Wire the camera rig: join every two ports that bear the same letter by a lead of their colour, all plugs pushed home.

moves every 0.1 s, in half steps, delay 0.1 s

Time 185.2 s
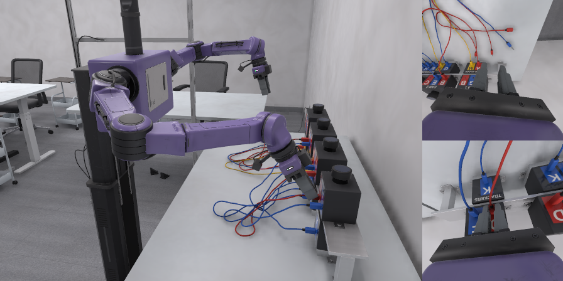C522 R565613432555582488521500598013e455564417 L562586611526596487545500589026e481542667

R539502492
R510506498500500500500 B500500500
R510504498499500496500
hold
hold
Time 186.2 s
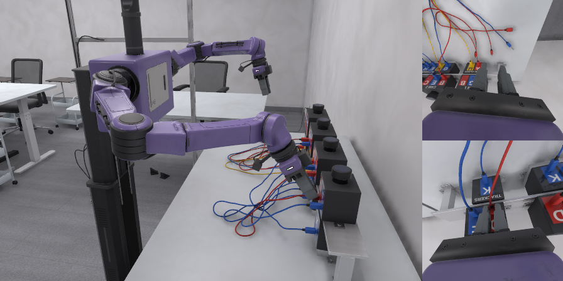C522 R565613432555582488521500598013e455564417 L563586611526596487545500589026e481542667

hold
hold
hold
R498500502500500500513
hold
hold
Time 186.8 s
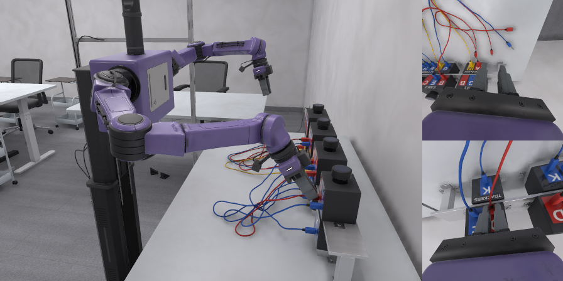C522 R565613432557582488521500598014e453563416 L563587611526596487545500589026e481542667

hold
R496496501 L501504496
R480480504 L510520481500500498500
R459460507500498502500 L519542465499502496500
R427436503502492510500 L531570444496504493500
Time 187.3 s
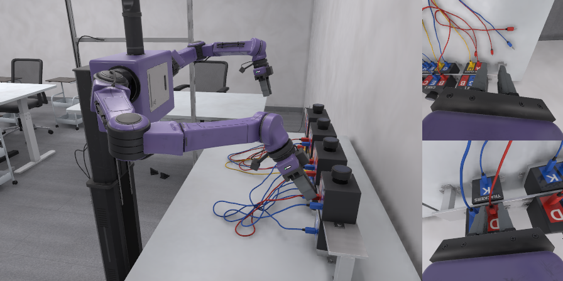C522 R564612433556582488521500598026e453563416 L564588610526596487545500589026e481542666

R401420497502484518500 L539592426496504491500
R381412487504478528500e423464474 L547608414494506489500
R371410479503474534500 L548616408493506487500
R367412473504472536500 L552618407491508486500e572514446
R371416470501472535500 L549620406490508484500
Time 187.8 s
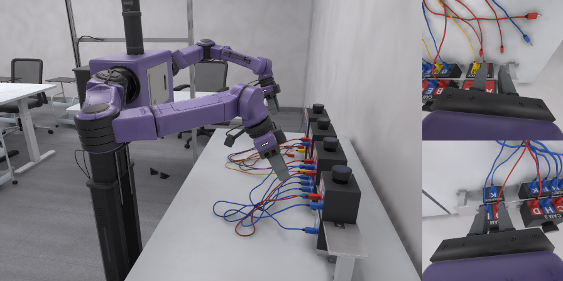C522 R543595431545589495509501600026e439556411 L573608594532593483547500588026e492540659

R390444474502476528500 L552618407490508484500
R414472481500484520500 L549614412493506485500
R448494489501490514500 L540604430494504489500
R474502493 L528590451e541538450
R491502498501498504500 L517560474497502495500
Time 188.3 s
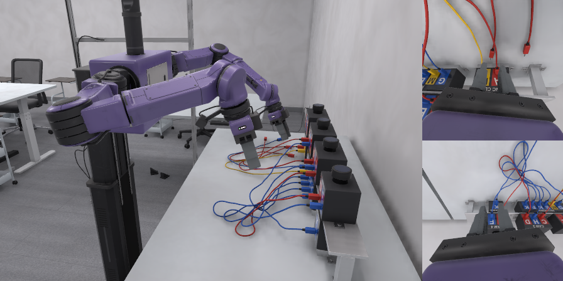C522 R524587427531595501496501600026e427551409 L582631577539589477551500586026e507545645

hold
hold
hold
hold
hold
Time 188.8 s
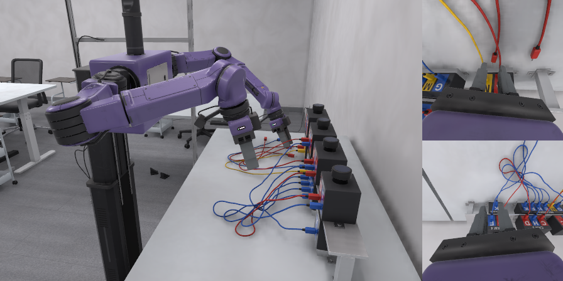C522 R523587427530595501496500600026e427551409 L584636575540588476552500586026e510549642

L508504490500500500481
L515508483
L513516483
L508524490
L503530497
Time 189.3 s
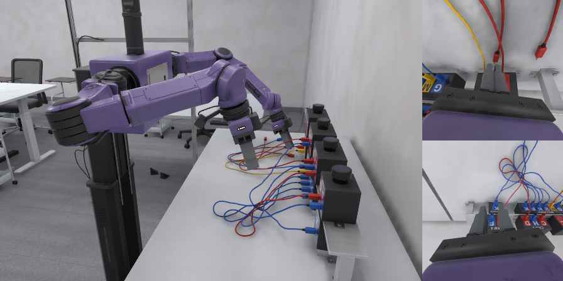C522 R524587427530595501496500600026e427551409 L585638573540588476552500585005e511549639

L500532502500500500507
L501528504
L504518507
L506508509
L504504509500500500509
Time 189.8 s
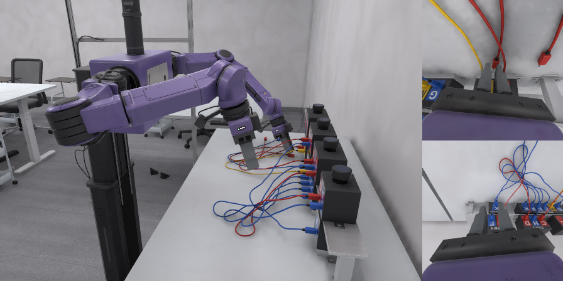C522 R524587427530595501496500600026e427551409 L586643573540588476552500585012e512552637

hold
L503502505
L503510505
L503520503
L501526504
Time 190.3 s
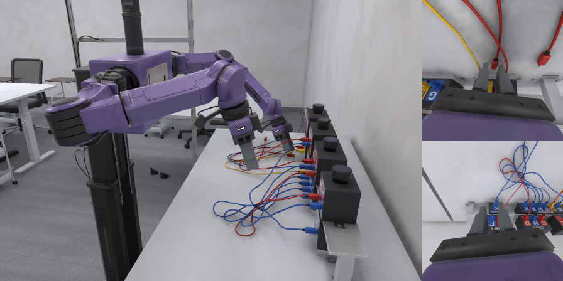C522 R523587426530595501496500600026e427551409 L586644574540588476552500585020e512552637

L501526506
L501526506
L501526506501500504480
hold
hold
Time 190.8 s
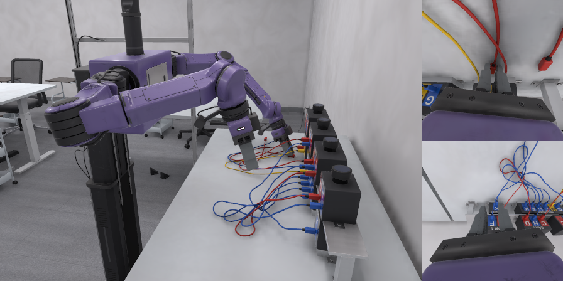C522 R523587426530595501496500600026e427551409 L586647574540588476552500585013e513553636

L501508504
hold
hold
L498478502
L497448503e488478521
L494420499
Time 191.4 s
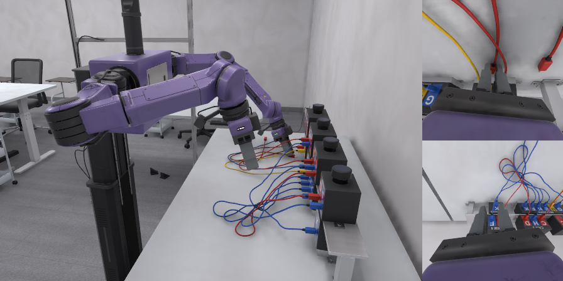C522 R523587426530595501496500600026e427551409 L586647574540588476552500585013e513553636

L494414499
L493436497
hold
L500488498
hold
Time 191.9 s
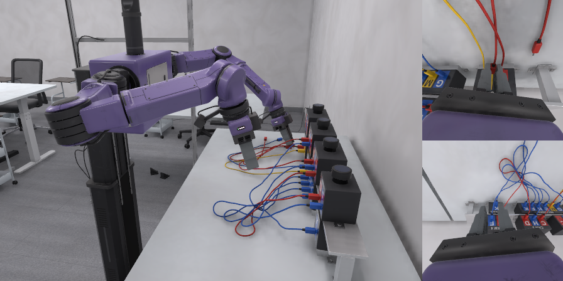C522 R523587427530595501496500600026e427551409 L585633574540589476552500585013e510547641

hold
hold
hold
L489478488497512497500
L478456474494526493500
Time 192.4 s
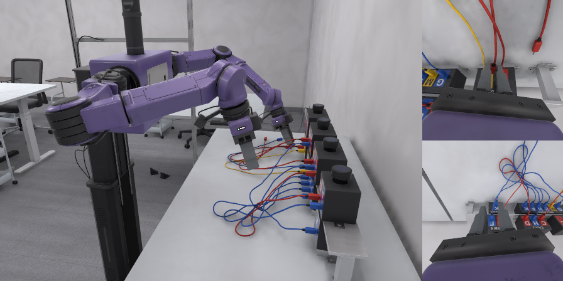C522 R523587427530595501496500600026e427551409 L585633574540589476552500585013e510547641

L465428458489546488500
L453414445485562485500e465498546
L447406432482572483500e468506542
L444410418481574486500
L447422397483560489500
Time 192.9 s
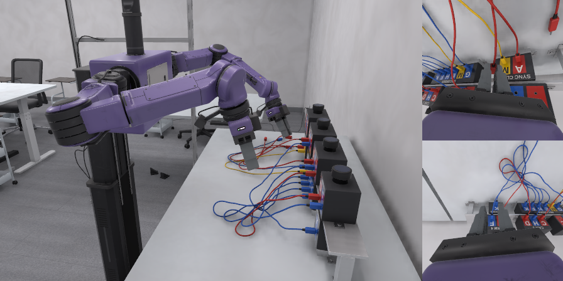C522 R523587427530595501496500600026e427552409 L578620566536583458576500565013e505546647

L449440378
L458462370498496500500e542442430
L469480376505460505500e548398392
L481492392509434506500e546384361
L490496404512422508500e536396345
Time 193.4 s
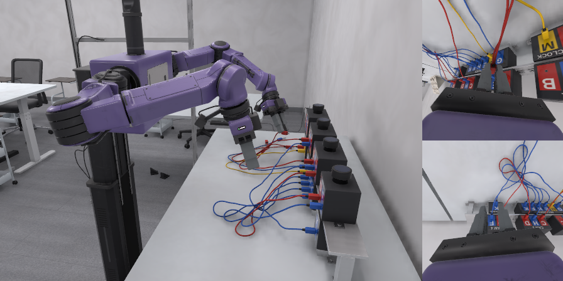C522 R524587427530595501496500600026e427551409 L569609543530580448586501551013e510539639

L495496411512418510500e527422337
L504496413511416512500e519448330
L519504414507416513500e513478330
L535514417505422513500e508510337
L545524433502442510500e507534372
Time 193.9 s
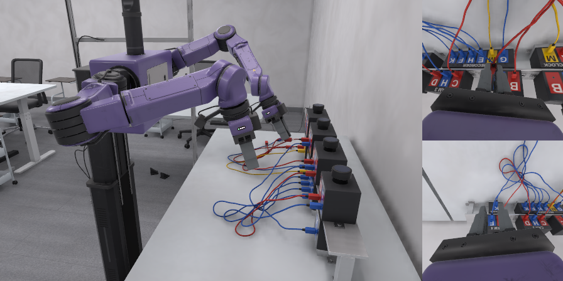C522 R524587427530595501496500600026e427551409 L568608526545585474551500586013e516523607

L548528455501466506500
L537524480
hold
hold
hold
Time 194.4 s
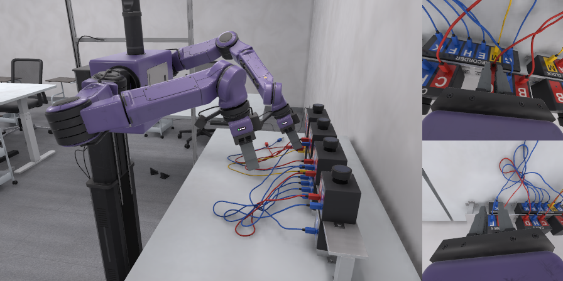C522 R524587426530595501496500600026e427551409 L577613515546588490521500598013e517530589

hold
hold
L502498500
L504496499
L505494497
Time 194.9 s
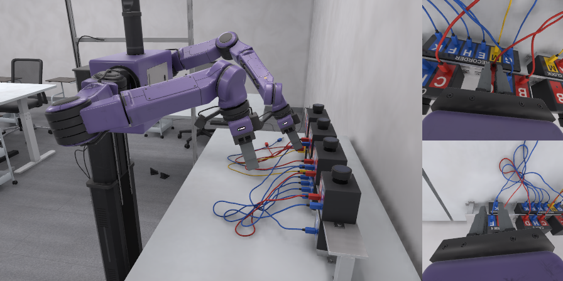C522 R524587426530595501496500600026e427551409 L577613515546588490521500598013e517530589

L507494496
L511496496
L514498497
L516500497
L514500497
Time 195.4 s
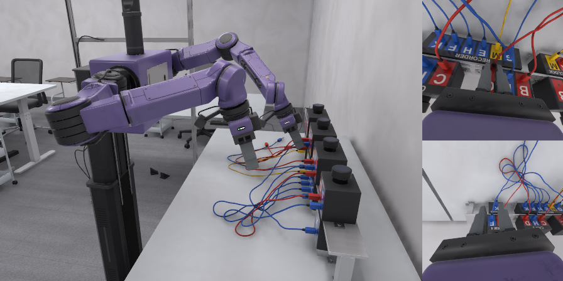C522 R523587426530595501496500600026e427551409 L579612514546588490521500598013e517531588

L516500497
L518498496
L520500496
L522500495
L522500495
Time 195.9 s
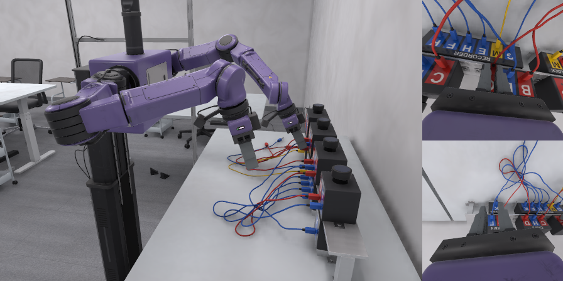C522 R523587427530595501496500600026e427551409 L581612514545589490521500598013e518533587

L525500495
L529500494
L533500493
L531500493
L535500493
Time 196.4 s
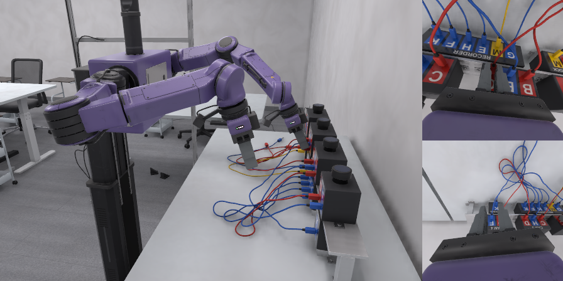C522 R523587427530595501496500600026e427551409 L582612514544589491521500598013e518534585

L541500491
L509508496500500500500
hold
hold
hold
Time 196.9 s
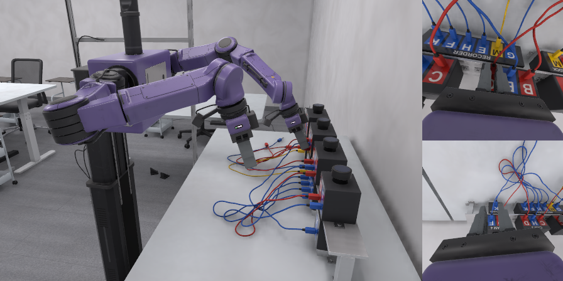C522 R523586427530595501496500600026e427551409 L582612514543590491521499598013e518534585

hold
hold
L503508497
L498508498
hold
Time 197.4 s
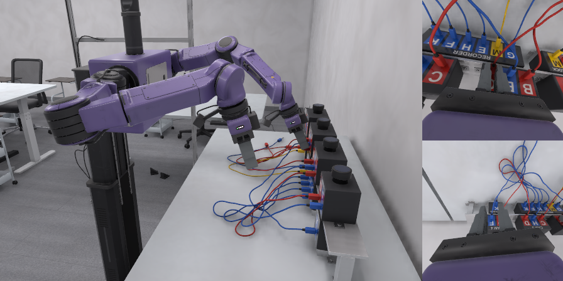C522 R523587427530595501496500600026e427551409 L582612514544589491521499598013e518534585

hold
L496506499
hold
hold
hold
L500500500500500500500
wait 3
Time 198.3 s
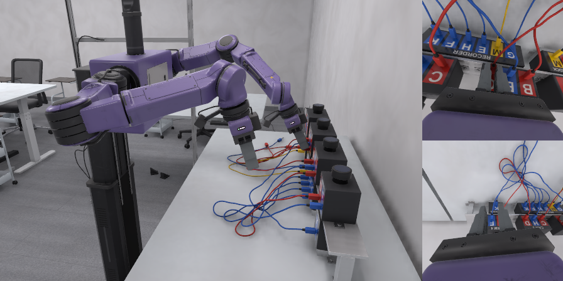C522 R523587427530595501496500600026e427551409 L582613514545589491521499598013e517533585

L500500500500500500513
hold
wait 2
L492494502500500502500
L475476505501500504500
L458462521501492504500
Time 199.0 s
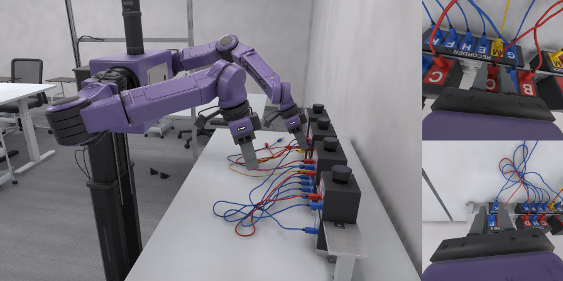C522 R524587426530595501496500600026e427551409 L582613514545589491521499598026e517532585

L445464557500472502500
L441482596500450500500e479428545
L448506630500432500500e479436545
L458524646499422506500e483452545
L469532650499418515500e490470547
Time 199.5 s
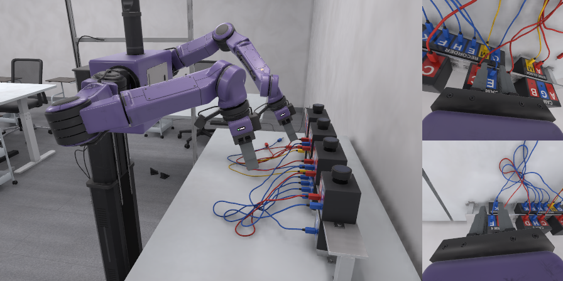C522 R523587426530595501496500600026e427551409 L572608526545589501500499600026e514520592

L476532644495418524500e497488554
L483530639490418529500e501500563
L486530634486416530500e502506569
L491528631483416526500e501510573
L493528630488416519500e498508566
